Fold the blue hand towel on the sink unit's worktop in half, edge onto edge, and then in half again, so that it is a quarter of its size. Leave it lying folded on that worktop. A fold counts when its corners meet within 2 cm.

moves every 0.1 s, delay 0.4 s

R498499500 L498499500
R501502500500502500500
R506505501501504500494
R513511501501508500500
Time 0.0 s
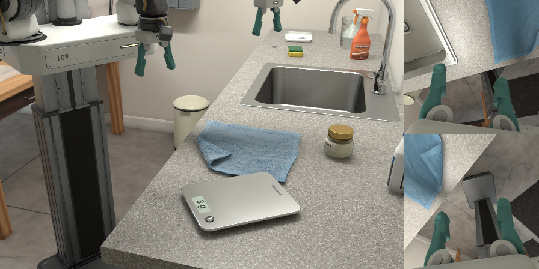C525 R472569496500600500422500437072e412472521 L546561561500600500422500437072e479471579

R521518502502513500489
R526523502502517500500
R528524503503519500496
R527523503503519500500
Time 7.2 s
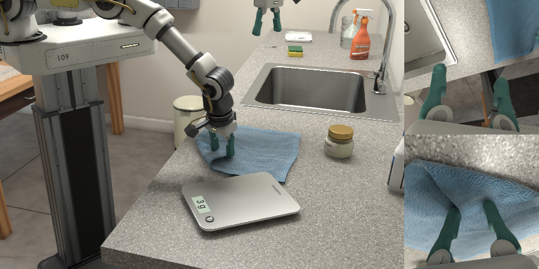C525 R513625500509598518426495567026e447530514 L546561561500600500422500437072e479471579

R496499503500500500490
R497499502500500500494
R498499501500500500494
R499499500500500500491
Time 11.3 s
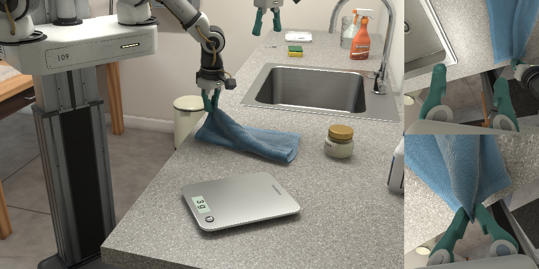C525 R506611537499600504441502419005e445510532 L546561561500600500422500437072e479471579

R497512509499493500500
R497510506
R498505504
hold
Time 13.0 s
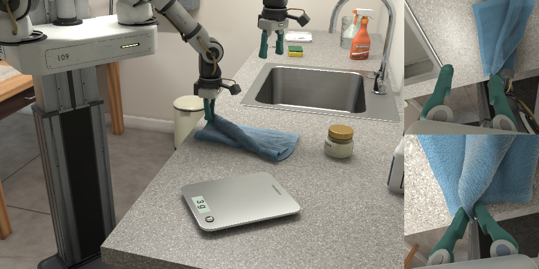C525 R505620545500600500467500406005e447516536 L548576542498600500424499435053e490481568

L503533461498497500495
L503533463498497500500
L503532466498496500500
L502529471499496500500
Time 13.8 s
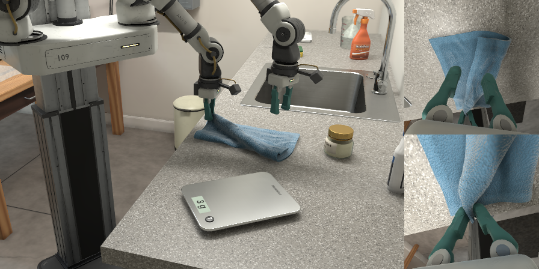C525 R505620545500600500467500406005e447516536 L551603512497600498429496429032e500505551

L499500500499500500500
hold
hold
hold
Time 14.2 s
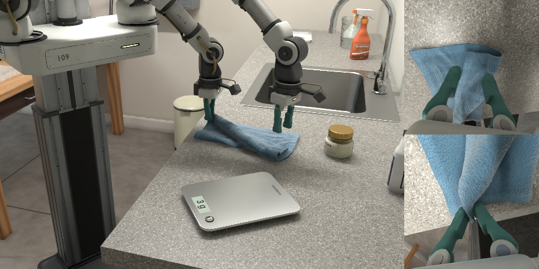C525 R505620545500600500467500406005e447516536 L551611505496600497432496427032e502515547

hold
L498498500
L497498500
hold
L498498500
hold
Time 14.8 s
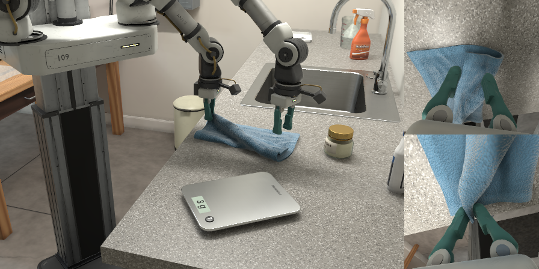C525 R505620545500600500467500406005e447516536 L552612505496600496432495427032e502515547

hold
L499505501500499500500
L499513502500497500500
L499520502500496499500
L498523502500496499500
L499521501
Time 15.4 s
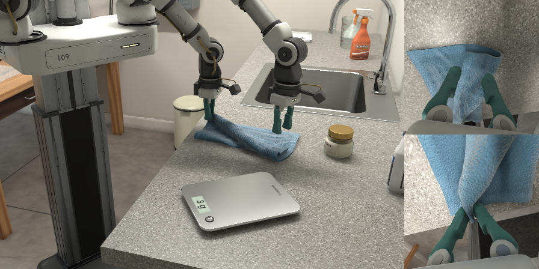C525 R505620545500600500467500406005e447516536 L551611505496600496432495427032e502515547

L499517501
L499511501
L498506500500500500495
hold
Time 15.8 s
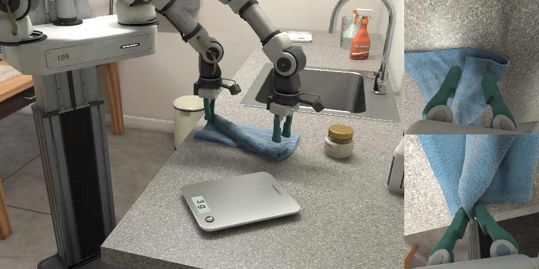C525 R505620545500600500467500406005e447516536 L551619505497600496435495424032e503520546

L497500499500500500486
L496499498
L495498497500500500481
L495498496
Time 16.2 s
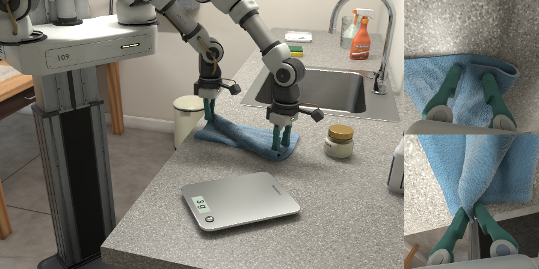C525 R505620545500600500467500406005e447516536 L552625506497600496436495423032e503525546

L495499496500500500495
L496499497500500500495
L496498497
L496498498
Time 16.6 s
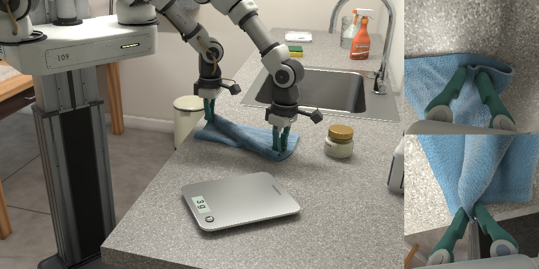C525 R505620545500600500467500406005e447516536 L550625504497600496436495423010e503525545

hold
hold
hold
hold
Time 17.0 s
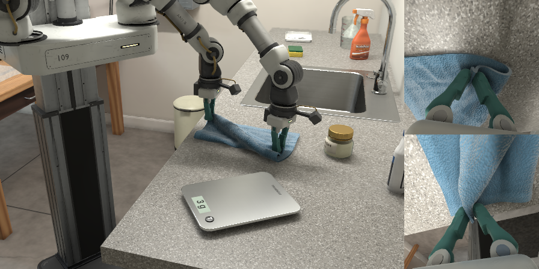C525 R505620545500600500467500406005e447516536 L549625503496600496436495423003e502525545

hold
L498495501
R499498500 L498490503
R499495500 L498482507500498499500
R498494500 L498476511500496499500
R498493501 L502471517501493499500
R498493501 L507472523502490500500
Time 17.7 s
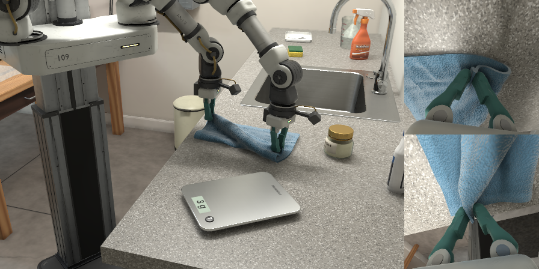C525 R505620545500600500467500406005e447516536 L549624503496600496436495423003e502523545

R499495504 L513479527502488500500
R499499506 L518489530502488499500
R499502508 L522502528502489499500
R499504507 L522512525502489499500
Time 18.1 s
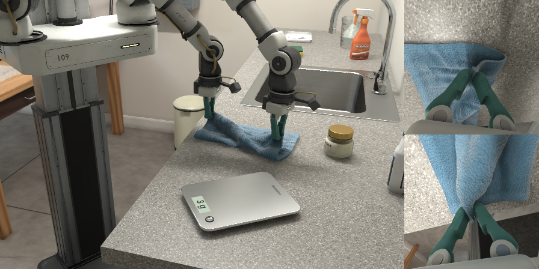C525 R505618545500600500467500406005e446514536 L550614508498600497442496419003e501512548

R499505506 L519518520501491499500
R499504504 L515519515501494499500
R498503502 L510515510
L505509505
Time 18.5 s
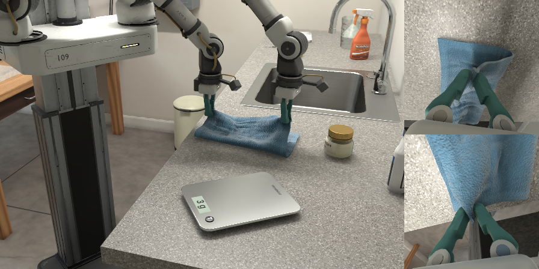C525 R505618547500600500467500406005e446515538 L558612520499600499456499410003e505513552

R498500500 L501503502
hold
hold
L499499500
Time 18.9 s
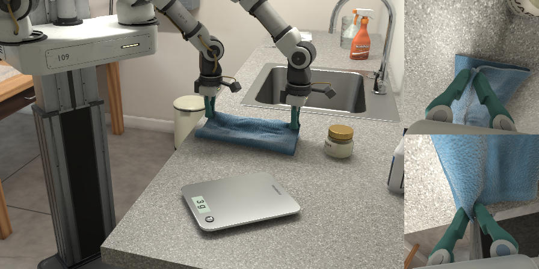C525 R505620549500600500467500406005e447516538 L565619526499600500463500407003e508521553

hold
L499499501500499500500
R499502503500501499500 L499501504
R499505506500503499500 L499504507
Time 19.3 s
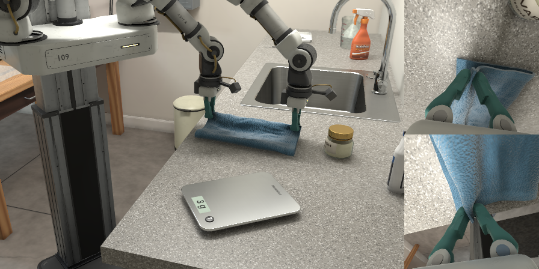C525 R505620549500600500467500406005e447516538 L565620526500600500462500407003e508521553

R500506508500504500500 L498506509500501499500
R500505507500503500535 L499505509500501500537
R499503504 L499502505
R499500501500501500500 L498500502
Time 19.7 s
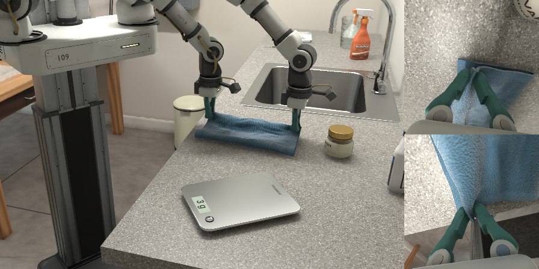C525 R506622550500600500465500406005e447517539 L565621527500600500463500407003e508521554

hold
R498499500
hold
hold
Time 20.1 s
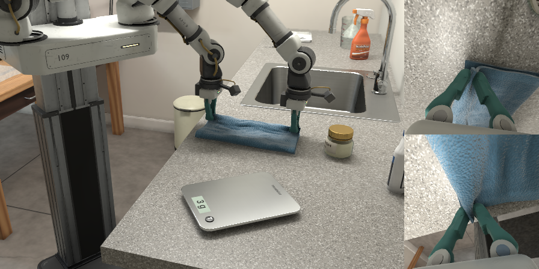C525 R506623552500600500462500407009e447520540 L565623530499600500462500407005e509522555

hold
R499496500 L499495500
R499491500 L499491500
R498487500 L498487500
R498486500 L498485500
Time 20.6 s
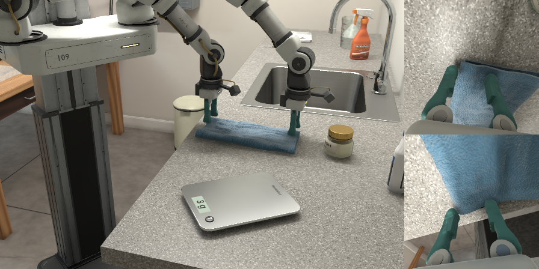C525 R506623552500600500462500407040e447520540 L565623530499600500462500407040e509522555

R498485499 L497485501500502499500
R497484498 L494485501500504499500
R493483495500501500500 L487486502500510499500
R489483492500503500500 L480488503501515499500
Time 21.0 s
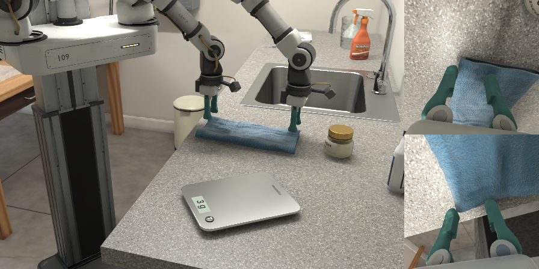C525 R506619552500600500462500407040e446516540 L565619529500600500462500407040e508518555

R488484490500504500500 L477490503501518498500
R488487490500505500500 L477493503501519498500
R488489489500506500500 L477495504501519499500
R486489488500506500500 L475496504501519499500
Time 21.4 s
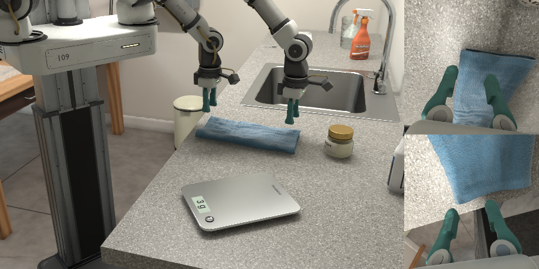C525 R504613550500600500460500408040e445509539 L561614530501600500451501413040e506510556

R484487486500507500500 L472495505501519499500
R482486484500508500500 L470495505501519498500
R480486482500509500500 L467496505501519498500
R479486481500509500500 L465497505501519498503
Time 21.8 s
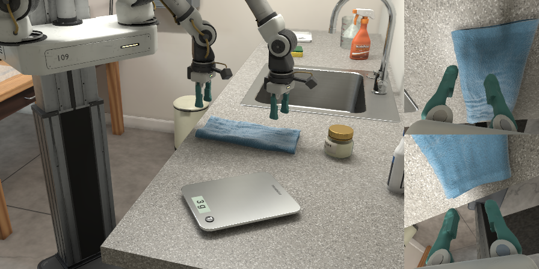C525 R499608545500600500453500412040e442502537 L551612532504600501429503430040e502501557

R477485479500508501500 L463498506501519499500
R475485477500508501500 L463498506501519499504
R473485475500509501500 L463498506501519499500
R472484474500509500500 L462498506501518498500
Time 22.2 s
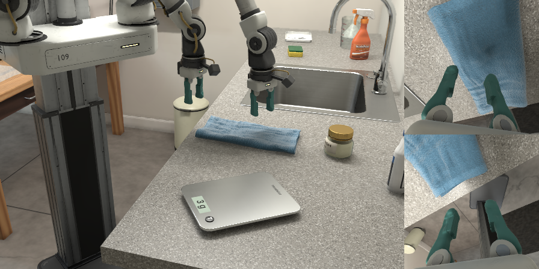C525 R492602538501600500443501418040e437493534 L538610534507600500412507452040e497493557

R470484473500508500500 L462499506501518498500
R469484471499507500500 L464500505501519498500
R467484469499507501500 L466501505501519499500
R466484468500506501500 L469501505501519499500
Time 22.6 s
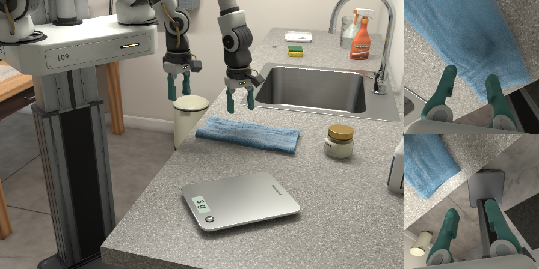C525 R481596528501600501433501426040e430484530 L523610537510600499403509478044e491487557

R465485468500505501500 L473502505501519498500
R465486467500504500500 L477503503501519498500
R467488469500503500500 L483503502501516499500
R472490473500502501500 L489503502501513499500
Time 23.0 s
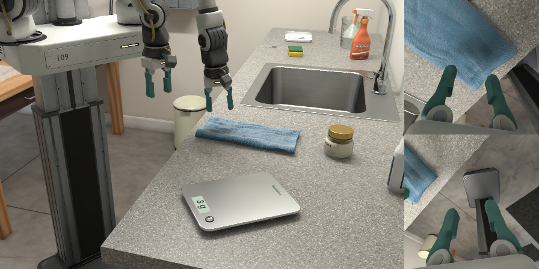C525 R468590515501600500426500433040e420476525 L510611539512599497401512505044e485484554

R480493481 L494502502501508499500
R487496488 L498501501
R493498494 L499501500500501500500
hold
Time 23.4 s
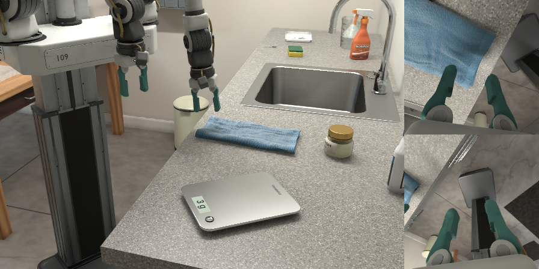C525 R454585503501600501423501436040e410471521 L502612540513599496405514529044e480484550

hold
hold
L499499501
hold
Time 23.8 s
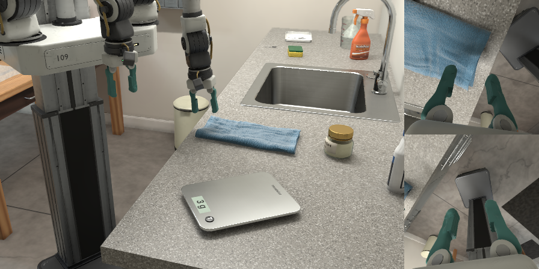C525 R451584499500600500423500437040e408470521 L502613540513599496406514532044e480485549

hold
L500499501
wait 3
L501506501500499500500
L503513502500498500500
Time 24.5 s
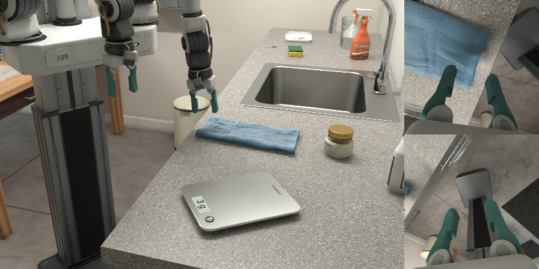C525 R451584499500600500423500436040e408470521 L502613540513599496406514532044e480485549

L504520502500498500500
L504524502500498500500
L502522502
R499500501 L501517501
L500511501
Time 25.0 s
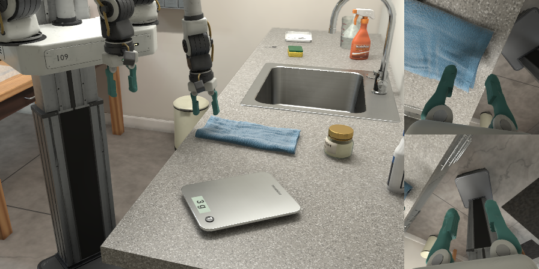C525 R451584499500600500423500436040e408470521 L503616540513599496406514531044e483489546

L499506501500500499494
L500502500
L502501499500500500481
L504501499
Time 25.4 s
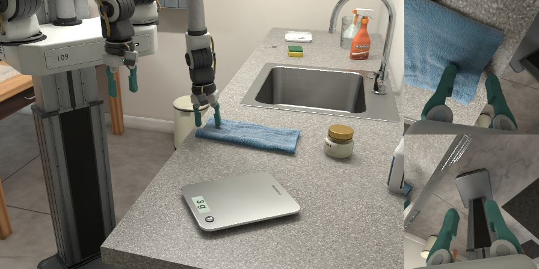C525 R451584499500600500423500436040e408470521 L504625541513599496405513529044e485496542

L507501498499500500475
R500499500 L506500499
L505500499500500500493
L506500499500500499493
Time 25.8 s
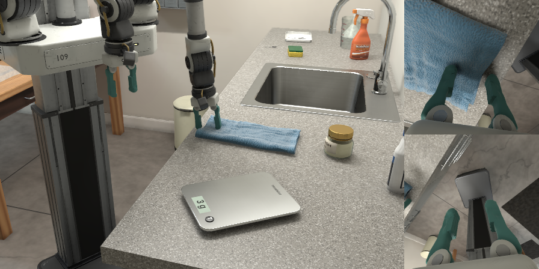C525 R451584499500600500423500436040e408470521 L504626541513599496405513529038e486497541

L505500499
L504500499
hold
hold
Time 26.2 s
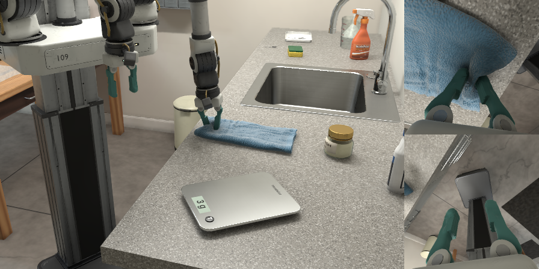C525 R451584499500600500423500436040e408470521 L508626540513599496405514529007e488498542

hold
L500496500
L502490499
L506480497
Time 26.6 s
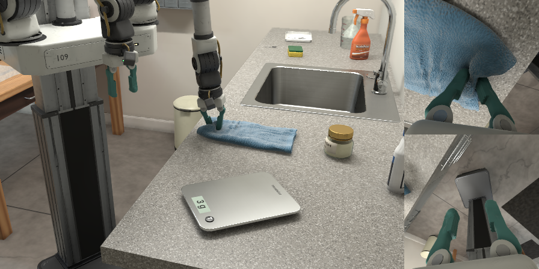C525 R451584499500600500423500436040e408470521 L509626539514599496405514529007e488498543

L510472496500500501500
L516466494501499502500
L521464492501498502500
L526466490501498503500
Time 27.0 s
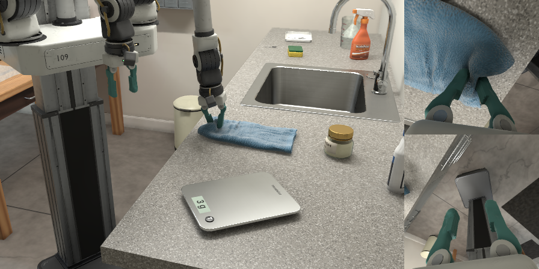C525 R452584499500600500423500436040e408470521 L511622538514599496405514529007e488494546

L530470488500499503500
L533478487500499504500
L534485486501498504500
L527494489
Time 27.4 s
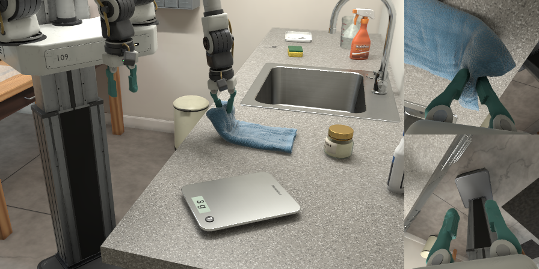C525 R451584499500600500423500436040e408470521 L519608535511599497404511528007e491485560

L517499493500499501500
L507500497
hold
L498499500
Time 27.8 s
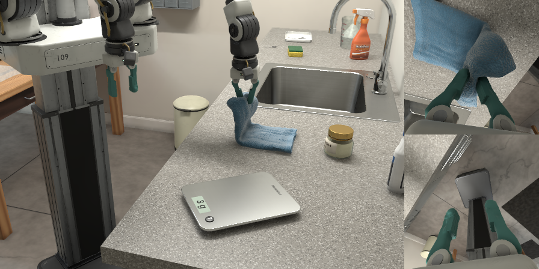C525 R452584499500600500423500436040e408470521 L533602530506600499404506526007e497488565

hold
hold
hold
hold
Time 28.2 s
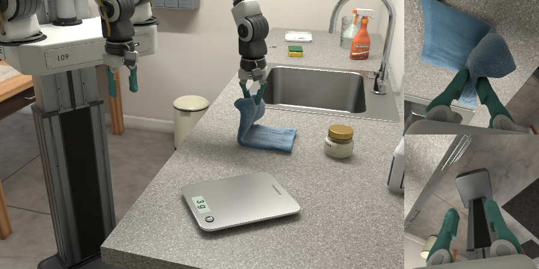C525 R451584499500600500423500436040e408470521 L535602529505600498403505525007e498489565

L499499499
hold
hold
hold
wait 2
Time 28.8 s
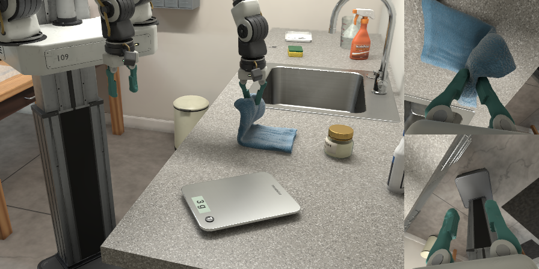C525 R451584499500600500423500436040e408470521 L535602529505600498403506525007e498489565

L504501498500499501500
L510504496
L518512493501499502500
L524519492501498502500
L524524492500498502500
L520527493500498502500
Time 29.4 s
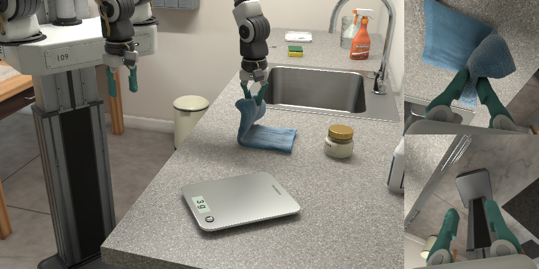C525 R451584499500600500423500436040e408470521 L536603528504600498403505525006e499490565

L515525495
L510521496500499500500
L505514497
L502509498500500500519
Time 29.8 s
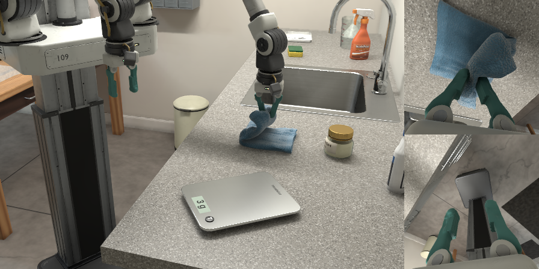C525 R452584499500600500423500436040e408470521 L547613524500600500403500522006e507504562

L501503500
hold
L499499500
hold
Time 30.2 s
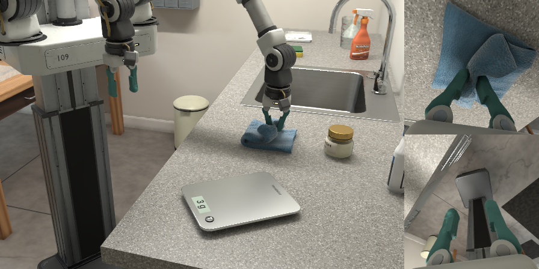C525 R451584499500600500423500436040e408470521 L550620523500600500402500522006e509512561

hold
hold
hold
hold
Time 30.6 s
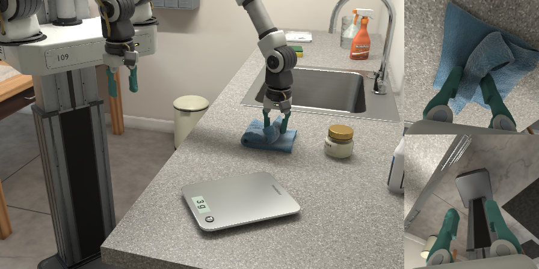C525 R452584499500600500423500436040e408470521 L550621523500600500402500522025e509513561

hold
L504498499
L509498497
L514499496
L516499495
L516497495
L514492496
L510480498500501499500
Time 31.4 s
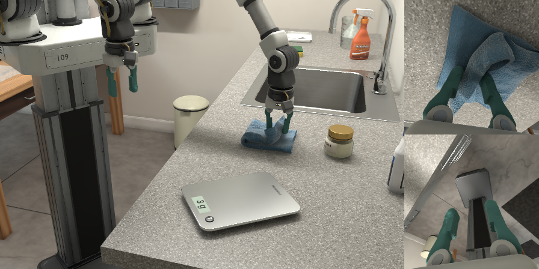C525 R451584499500600500423500436040e408470521 L553621522500600500402500522025e510516560

L507468502500503499514
L503461507500504499500
L497461512500504500533
L494465514500504500500
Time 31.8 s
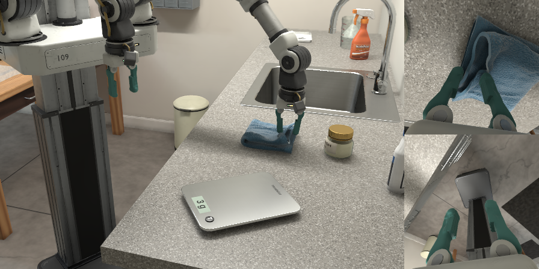C525 R452584499500600500423500436040e408470521 L560619520499600500402499522025e511519560

L494471515500504500531
L495481512
L497488508
L498494504
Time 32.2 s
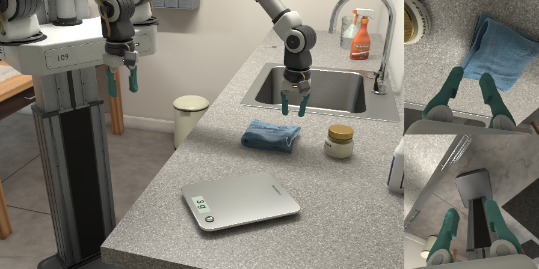C525 R451584499500600500423500436040e408470521 L561603523500600500404501527037e509506565

hold
hold
hold
L498499500500501500500
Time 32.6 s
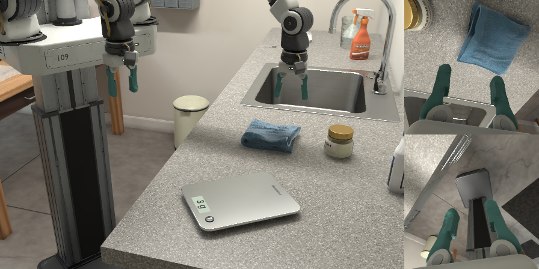C525 R451584499500600500423500436040e408470521 L560597527501600500405501530059e507501568

hold
hold
hold
hold
hold
